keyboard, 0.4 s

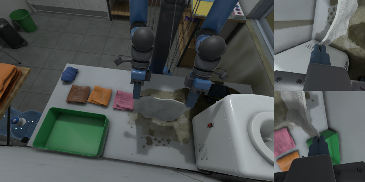R 9 482 227, -8 84 -54, -13 -55 -83, 3. L 230 482 191, -8 84 -54, 12 54 83, 2. Base. Camera 1540, 2 89 46, 100 -2 0

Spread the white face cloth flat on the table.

R> x2 L> x2
